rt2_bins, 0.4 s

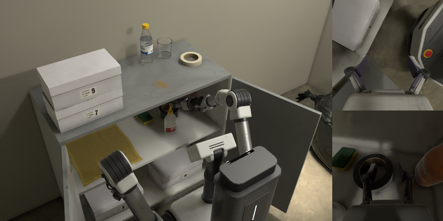R 743 -290 526, 87 22 -45, 25 -97 0, 56. L 374 235 408, 12 -22 -97, -88 -48 0, 96. Camera -625 636 1844, 65 -41 -64, -54 -84 -1

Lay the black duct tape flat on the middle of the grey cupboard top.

0 137 128 114 125 143 127 106 128 128 128 128 128 128 0
